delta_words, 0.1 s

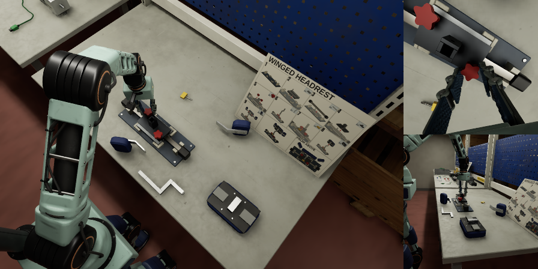R -214 896 547, 2 100 3, -100 2 -6, 34. Base. Camera 1830, 0 90 44, 100 0 0

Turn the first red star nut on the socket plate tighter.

R right 0 ccw 4 close 6 B500500500
